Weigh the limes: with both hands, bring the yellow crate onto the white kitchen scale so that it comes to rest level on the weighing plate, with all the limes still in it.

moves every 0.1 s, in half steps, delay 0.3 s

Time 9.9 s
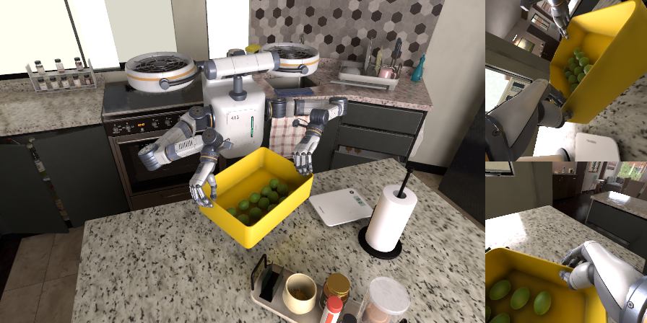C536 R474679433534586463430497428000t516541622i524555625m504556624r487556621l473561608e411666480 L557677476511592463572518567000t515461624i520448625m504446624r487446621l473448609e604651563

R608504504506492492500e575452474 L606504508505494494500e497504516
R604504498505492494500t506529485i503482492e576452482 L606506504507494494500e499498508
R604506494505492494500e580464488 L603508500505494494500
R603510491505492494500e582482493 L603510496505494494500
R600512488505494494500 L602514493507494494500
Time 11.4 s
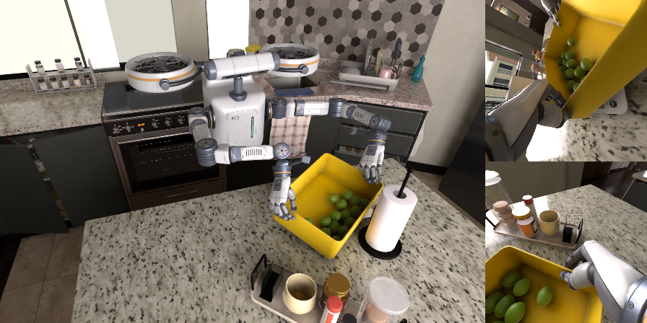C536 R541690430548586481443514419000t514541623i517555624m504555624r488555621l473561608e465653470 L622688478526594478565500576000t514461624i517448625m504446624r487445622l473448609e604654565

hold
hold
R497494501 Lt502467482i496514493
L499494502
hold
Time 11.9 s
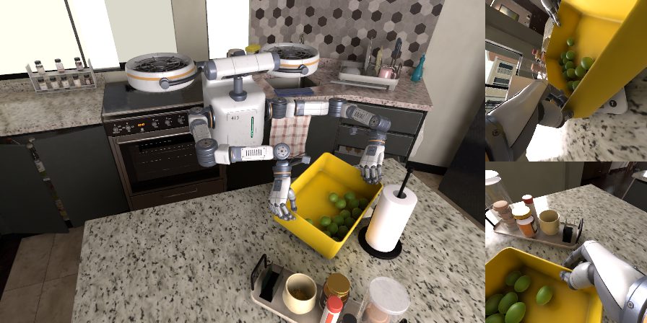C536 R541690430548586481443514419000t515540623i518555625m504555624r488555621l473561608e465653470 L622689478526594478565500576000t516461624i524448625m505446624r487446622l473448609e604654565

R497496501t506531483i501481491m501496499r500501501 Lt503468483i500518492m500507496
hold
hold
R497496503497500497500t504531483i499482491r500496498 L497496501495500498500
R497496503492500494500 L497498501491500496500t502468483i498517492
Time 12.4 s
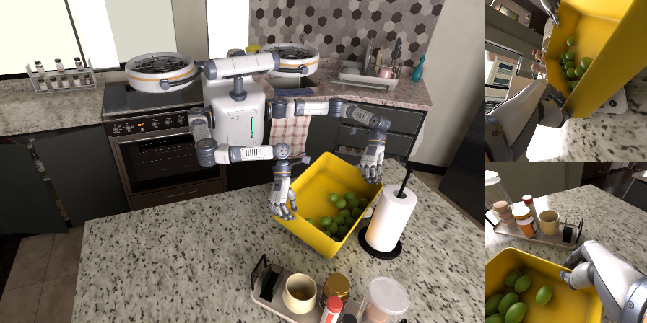C536 R541690430548586481443514419000t515540623i520555625m504555624r488555621l473561608e465653470 L622689478526594478565500576000t515461624i520447625m504446624r486445622l473448609e604654565

R495496502487500494500 L497500503487498494500
R493494501485500493500i503480491 L495500502485498493500i497515493r502506498
R495494502486500492500 L496500505485500493500i494513494
R495496502488500492500t506531483i502481491r501499500 L496500505485500493500
R497496503489500495500i499482492 L497500503489500495500i498517492
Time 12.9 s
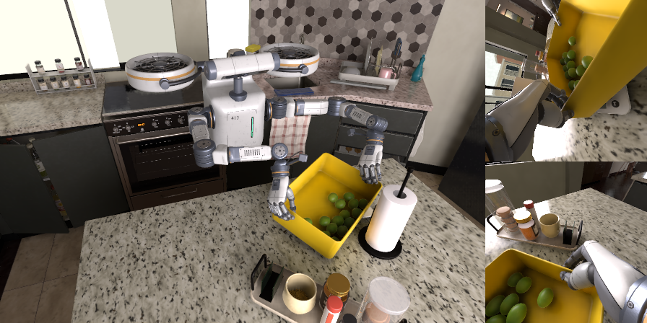C536 R540689430551583475443511418000t514540623i516555624m504555624r487554621l473561608e463653470 L621689478529591472564503576000t518462624i527448625m504446624r487446622l473448609e604654568

R497496503493498497500 L497498501493500497500
R497496501495498496500
hold
R499496502 L499496502498500499500
R499496502500500500500
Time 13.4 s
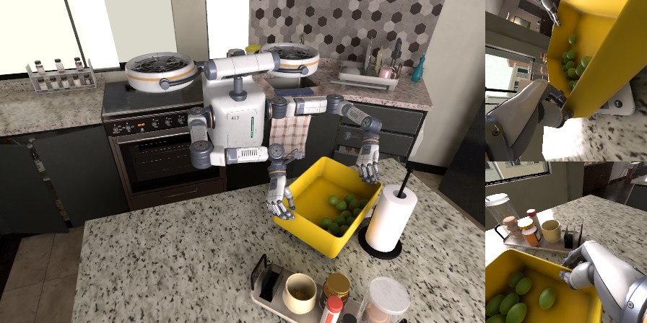C536 R540689430555577468444505417000t516541623i521555625m504555624r488554621l473561608e460655469 L621689478533587463565508576000t516461624i522447625m504446624r488445623l473448609e603655574

hold
hold
R497500501497500497500 L497500501496498498500
R497506503495500496500 L497504501495498498500
R497510503495500496500 L497508503495500496500
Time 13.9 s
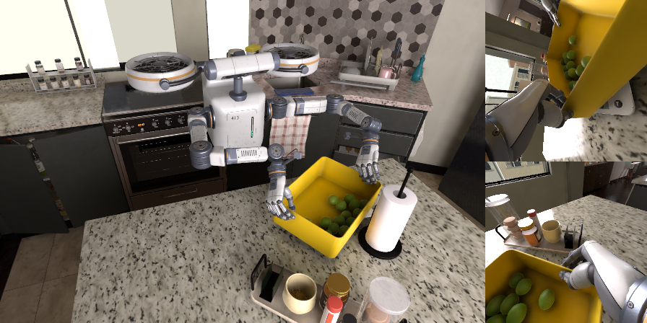C536 R540689430555577468444505417000t516541623i521555625m504555624r488554621l473561608e460655469 L621689478533587463565508576000t516461624i522447625m504446624r488445623l473448609e603655575

R499508502495500496500 L497508503495500496500
R499506502 L499506502
R498508504 L499506502496500498500t500468483r501507497
R497508503498500499500 L497506501
R497506501 L497506501
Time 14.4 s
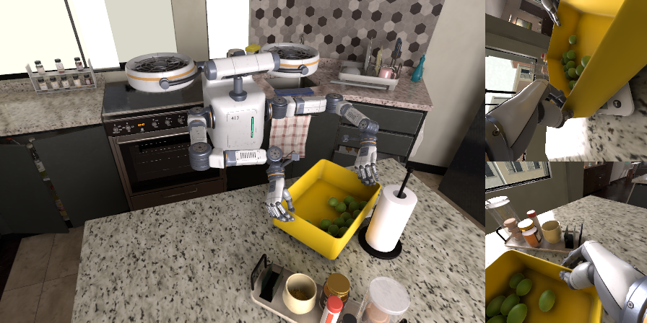C536 R539691430557575465444504417000t515541623i521555625m504555624r488554621l473561608e459656469 L621692478535585460565509576000t516461624i522447625m504446624r488445623l473448609e603655577

R499508502 L499510502
R499496502 L499496502
R500496500i499481491m500497499r499500500
hold
hold
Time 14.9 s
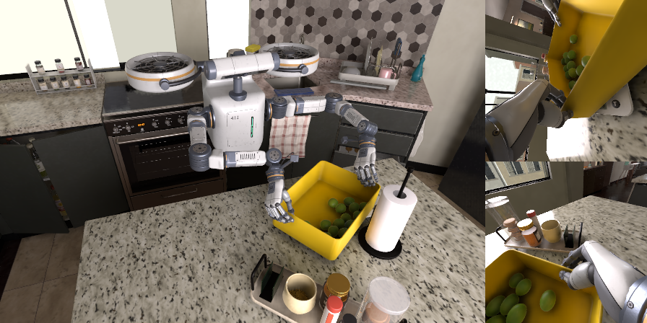C536 R539693430557574464444503417000t516541623i521555625m504555624r488554621l473561608e459658469 L621693478536584458565510575000t515461624i522448625m504446624r487445623l473448609e603655577

Rt506531483i500480490r500499500
hold
R499500502t503520491i500487494m500498499 L501500498500500500500t500480491i499510496m500504498r500505498
R500500500t499504499i496497499m500499500r500500499 L500502500t500496499i500502500m500501500r500501500
R500500500t498499500i496502500m500502500r500502500l500502500 L500504500t500502500i500498500m500498500r500498500l500498500
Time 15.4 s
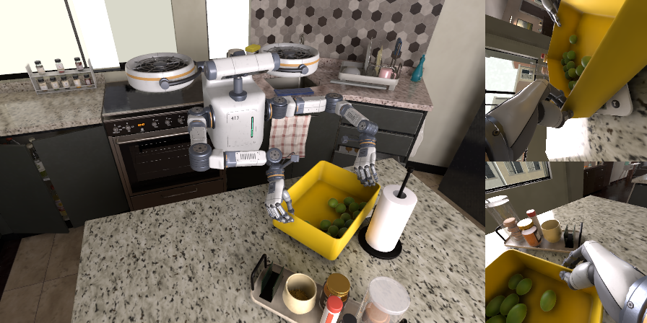C536 R539693430557574464444503417000t516541623i522555625m504555624r487554621l473561608e459657469 L621693478535584459565509575000t516461624i522447625m504446624r488445623l473448609e603655577

R499502502t499497500i499504500m500504500r500504500l500504500 L499504502t500503500i500496500m500496500r500496500l500496500
R499500502t499492500i499508500m500509500r500509500l500508500 L499500502t500507500i500491500m500492500r500487500l500490500
R500490500t499480500i499518500m500518501r500517500l499515501 L500490500t499519500i500481500m500481501r501480499l500479500
R500474500t500488500i500510500m500509501r500510500l500508501 L500474500t499509500i499489500m500491501r501492499l500488500
R500460500t500485500i501514500m500513501r500515501l500512500 L500460500t499514500i499484500m500486501r501491499l500487500
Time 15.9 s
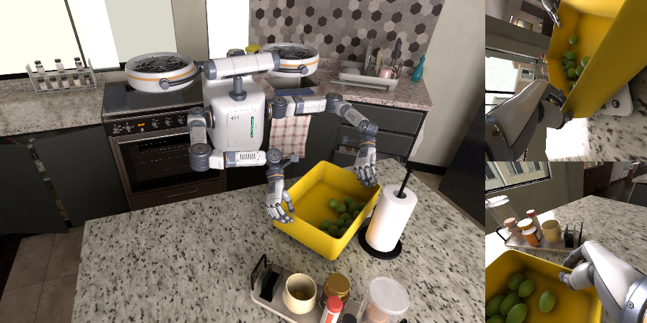C536 R539693430557574464444503417005t515538624i519558625m504558624r487557621l473564609e459657469 L621693478535584459565509575006t516464624i522445625m504443624r487443623l473446609e603655577

R499448502t500494500i502505500m500505500r500507500l500505500 L499446502t500504500i499495500m500496500r500497499l500493500
R496436505t500484501i502516500m500517500r500517500l500515499 L497436503t500515500i500484500m500484500r500485499l500482500
R490432508t500478501i501521500m500521500r500520500l500518497 L491432509t500522500i500479500m500481500r500477500l500479497
R484436517l500514497 L484436517m500481500
R479446523r500511500 L479444523m500488500
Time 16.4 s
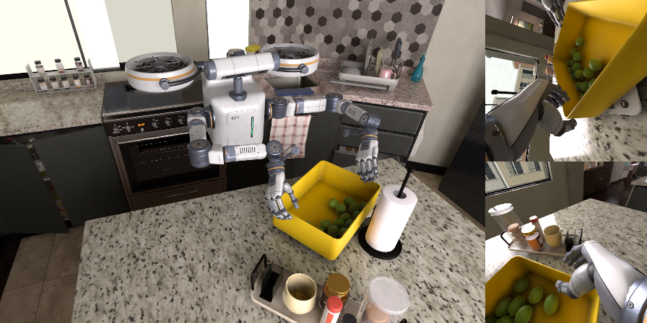C536 R539685430557574464444504417040t515519624i520575625m504575625r487575622l473579609e459653469 L620685478535584459565509575040t515481624i521426625m504426626r488427622l472427610e603654577

R481466522l500502499 L480464520
R487484514m500501500 L485484513i500499500l500499500
R496496505
hold
R500500500
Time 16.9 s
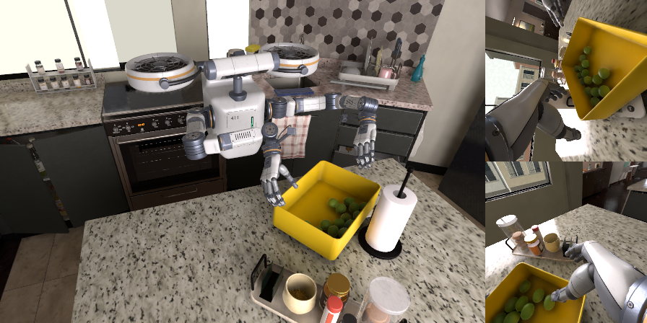C536 R535669436557574464444504417083t515497625i521596625m504595625r487596622l472596606e456645469 L616669483535584459565509575083t515502624i521405625m504405626r488404622l472406607e602653578

Ll500499500
hold
Ll500498499
R503502499
hold
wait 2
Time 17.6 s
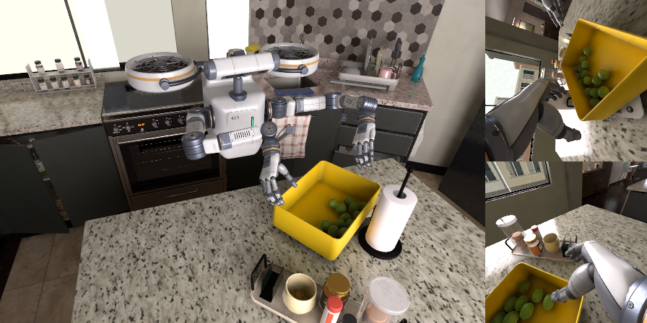C536 R534669436557574464444504417083t515497625i521596625m504596625r487597622l472597606e455645469 L615669483535584459565509575084t515503624i521404625m504404626r488404622l472404607e602653579

hold
hold
hold
hold
hold
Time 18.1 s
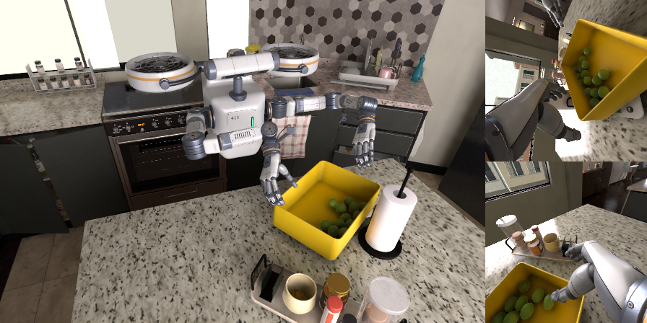C536 R535669436557574464444504417083t515497625i521596625m504596625r487597622l472597606e455645469 L615669483535584459565509575084t515503624i521404625m504404626r488404622l473406607e602653579

hold
hold
hold
hold
hold
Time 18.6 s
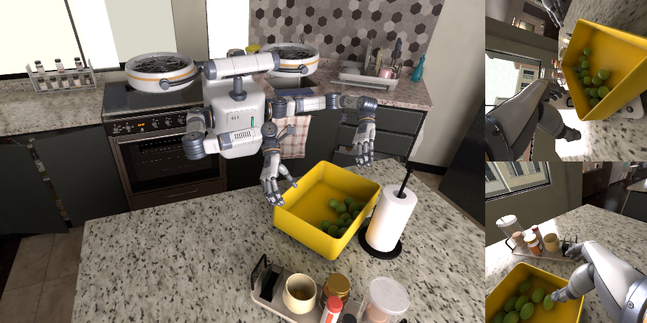C536 R535669436557574464444504417083t515497625i521596625m504596625r487597622l472597606e455645469 L615669483535584459565509575084t515503624i521404625m504404626r488404622l473406607e602653579

done
